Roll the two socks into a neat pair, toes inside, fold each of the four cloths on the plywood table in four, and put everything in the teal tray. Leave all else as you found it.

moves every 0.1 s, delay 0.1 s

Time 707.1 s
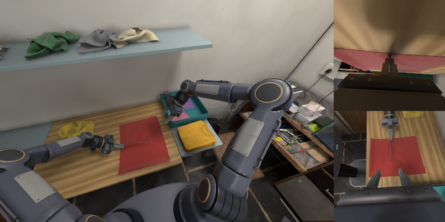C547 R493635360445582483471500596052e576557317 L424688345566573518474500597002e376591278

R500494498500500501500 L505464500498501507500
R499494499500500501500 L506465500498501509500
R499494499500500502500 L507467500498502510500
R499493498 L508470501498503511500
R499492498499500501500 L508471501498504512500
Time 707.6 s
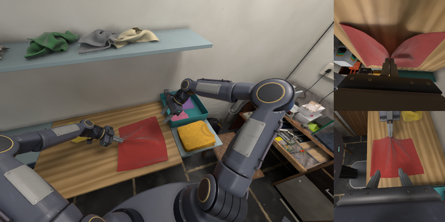C547 R492633360443580483471500596052e576557317 L427672345555582514476500597002e384574279

R498492498499500501500 L509471501497504512500
R498492499500500501500 L509471501497504511500e524476501
R498492499500500502500 L509471501498503511500e523478499
R498491498 L509470501498504512500e524479498
R498491498 L509468500499508512500
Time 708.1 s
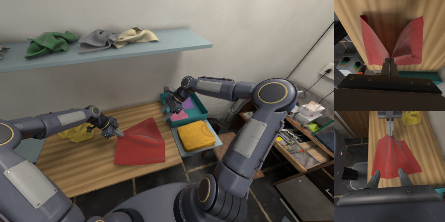C547 R491629360441579482471500596052e576556316 L431657346537593507483500599002e398559279

R497491498500500502500 L508467500500511512500
R497491498 L507466500501513512500
R498490498499500502500 L508466500500514512500
R497489498 L508465500500514512500
R498490498500500502500 L508466500501513512500
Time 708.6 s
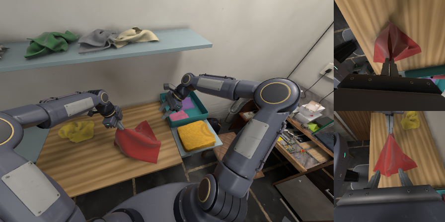C547 R490624359439577481471500596052e576555315 L436639347516599501505498600002e410549277

R498490498500500502500 L507468499501513511500
R498490498 L506471499501514511500
R497490498499500502500 L505474500502515508500
R497491498 L504477499502516505500
R497491498 L503477499503518504500
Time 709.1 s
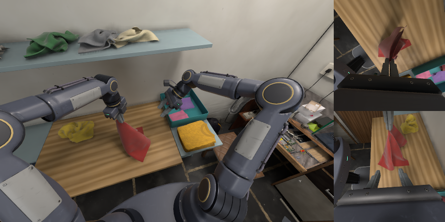C547 R489619359436575480471500596052e576554313 L439623347498600502531499595002e417544275

R497491498500500501500 L504479499503518504500
R497491498500500502500 L504479499503518504500
R498491498500500502500 L503481499503517504500
R498492499 L503481499503517504500
R498492499500500501500 L503481499503518504500
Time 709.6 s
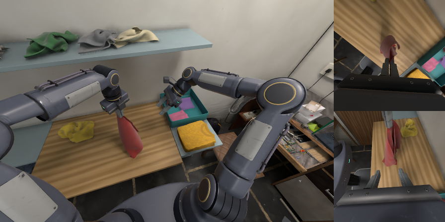C547 R487614359435573480471500596052e576553312 L441613348492599509560498580002e418541270

R498492498499500502500 L502484499503518504500
R498491498 L502485499503518504500
R498492498500500501500 L502487498503517504500
R497492498500500501500 L502488498503517503500e495499494
R498493498500500502500 L502489499504517502500
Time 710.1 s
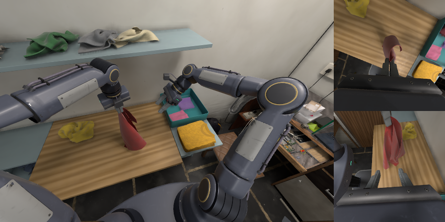C547 R486610358433572480471500596052e575552312 L442605348489598517582500557002e418539266

R498493498 L501490499505517501500
R498493498500500501500 L501491498505516500500
R497492498499500501500 L501491498505515500500
R498492498e502503503 L501492498505516500500
R498493498500499501500e502503502 L501492498505516500500
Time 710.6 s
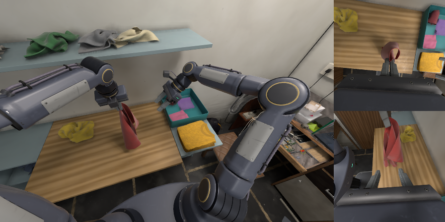C547 R485606358432570479471500596052e576552311 L443600347495596529596497526002e415538259

R498493499500500501500 L501492498505516500500
R498493499500500501500 L501492498505516500500
R498493498500500501500 L500493498505516500500
R498494498500500502500 L501494498505516500500
R499494498 L501494498505516500500
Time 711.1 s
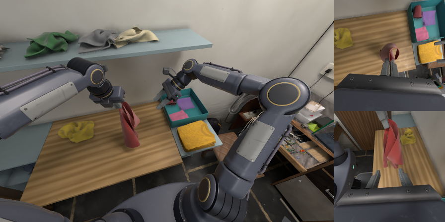C547 R484603358430568479471500596052e576552311 L444596347504593537600496500002e413537253

R499494498 L501494498505516500500
R499494498499500501500 L501495498505516500500
R498494498 L500496498505516501500
R499495499500500501500 L500496498505516501500
R499495499500500501500 L500497498505517500500
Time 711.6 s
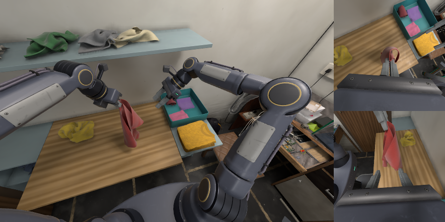C547 R484600358429567478471500596052e576552311 L444594347515589542595499468002e411537247

R499495499500500501500 L501497498505517498500
R499495498 L500498498504516497500
R499496498500500501500 L500498499503516496500
R499496498 L500498499503517496500
R499496499 L500498499503517496500
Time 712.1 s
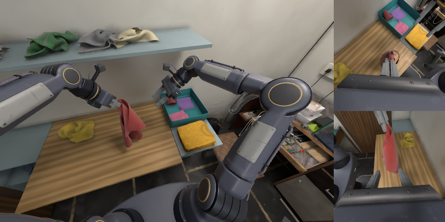C547 R483598358428566478471500596052e576551311 L444593347531585542582498443002e408538246

R499496499 L500498498503516496500
R499496498 L501498498503516496500
R499497498500500501500 L501499498504517496500
R499497499 L500498498504517496500e485510511
R500497499 L500499498503517496500
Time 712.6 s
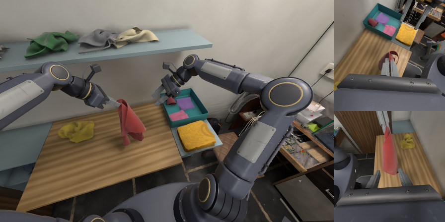C547 R483597357427565478471500596052e575551310 L444593346550580534559497419002e402542249

L500499499503516497500
R500497498 L500499499503515497500
L500499499502510498500
L500499498501504499500
L501499498
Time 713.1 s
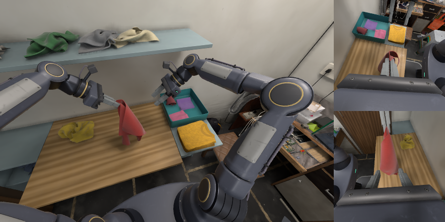C547 R483596357427565478471500596052e576551310 L444593346560576525541498409002e397546254

hold
hold
hold
R500500499
R500500500
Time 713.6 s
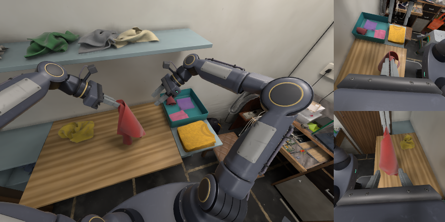C547 R483596357427565478471500596052e575551310 L444593346560576525541498409002e397546254

hold
hold
hold
hold
R500499498500500501500 L500499499501507499500
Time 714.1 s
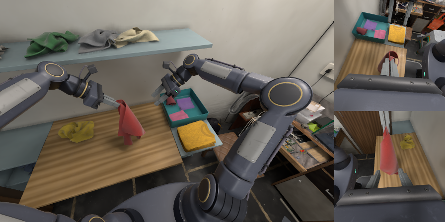C547 R483596358427565478471500596052e575551310 L444593346560576525541498409002e397546254

R500498498 L500499499503512497500
L500500499502510497500
hold
hold
hold
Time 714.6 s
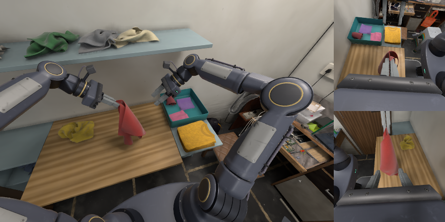C547 R483596357427564478471500596052e576551310 L444593346565574519529499404002e394549257

hold
hold
hold
hold
hold
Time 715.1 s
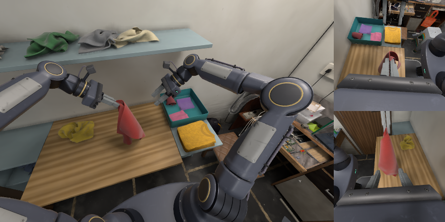C547 R483596357427564478471500596052e576551310 L444593346565574519529499404002e394549257

hold
hold
hold
hold
R500499499
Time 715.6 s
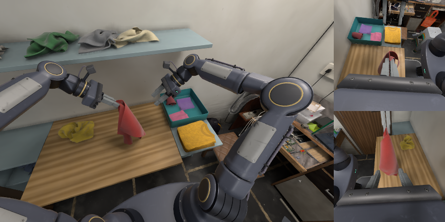C547 R483596357427564478471500596052e576551310 L444593346565574519529499404002e394549257

hold
hold
hold
hold
hold
hold
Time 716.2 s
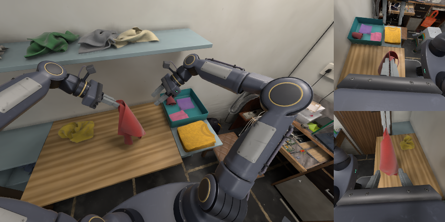C547 R482596357427564478471500596052e576551310 L444593346565574519529499404002e394549257

hold
hold
hold
hold
hold
R500505499499500504500 L500501499498500507500
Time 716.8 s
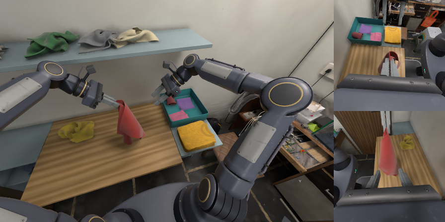C547 R482596357427564478471500596052e576551310 L444593346565574519529499404002e394549257

R499510499498500507503 L500502498496500514500
R500513499497500509500 L501502499495500517500
R499511498497500510505 L499503499495500518500
R497511498497500509500 L498503498495500517500
R496510498497500509506 L499503498496500517500
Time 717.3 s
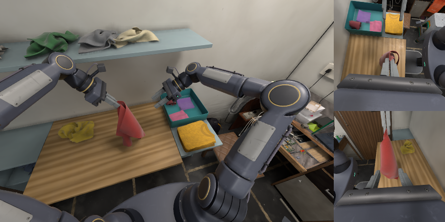C547 R482601357420554475471500596053e579555313 L444594346547587514529499404002e400547261

R496509497498500509500e511519511 L499503498496500517500
R496509497498500509500 L499502499495500517500
R496509498497500509500 L499502498495500517500
R495508497497500509500 L499503498495500517500
R494507497498500508500 L499504498495500517500
